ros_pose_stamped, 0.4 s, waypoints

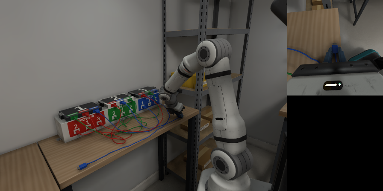R 354 -356 16, -22 -56 -80, -93 36 0, 18. Camera 94 611 481, 44 -84 -31, -89 -45 -5
pose: {position: {x: 0.3535, y: -0.3564, z: 0.0156}, orientation: {x: 0.537, y: -0.782, z: 0.177, w: 0.261}}
gripper: {position: 0.0178}

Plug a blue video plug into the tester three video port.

pose: {position: {x: 0.3806, y: -0.3669, z: 0.1288}, orientation: {x: 0.688, y: -0.655, z: 0.226, w: 0.217}}
gripper: {position: 0.0000}
